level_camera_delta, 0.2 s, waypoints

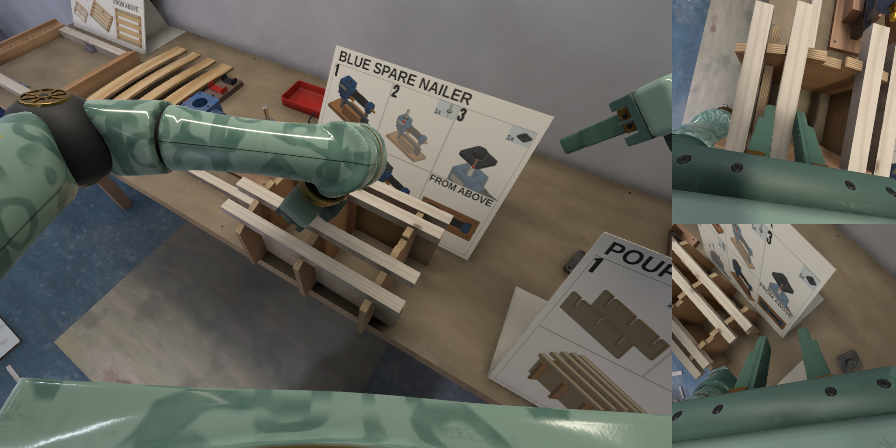R 304 273 304, -21 88 43, 90 0 43, 33. L -77 442 318, -40 87 27, 55 0 83, 21. Base. Head 3 57. Camera 603, -1 84 55, 100 2 0

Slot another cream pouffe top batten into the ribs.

R500500500 L500500500500500500515 B500500500
